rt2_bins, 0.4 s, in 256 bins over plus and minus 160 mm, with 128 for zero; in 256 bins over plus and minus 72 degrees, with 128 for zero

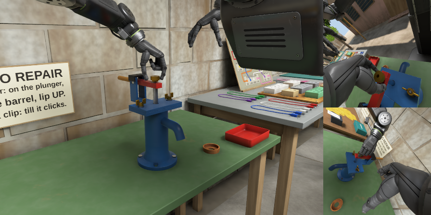R 457 -140 392, 0 0 -100, 66 75 0, 81, tips 13 -10 103, 18 89 104, 3 90 105, -11 90 102, -24 88 86. L 479 56 297, 0 0 -100, 44 90 0, 22, tips 13 -15 105, 13 -63 105, 6 -36 62, -8 -34 55, -18 -33 50. Base. Camera -193 462 414, 81 -52 -27, -55 -84 -2

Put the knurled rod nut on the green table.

0 128 127 128 128 128 128 0 128 128 128 128 128 128 128 128 128 128 128 128 128 128 128 128 128 128 128 128 119 215 128 123 127 128 132 127 128 128 128 128 128 128 128 128 128 128 128 128
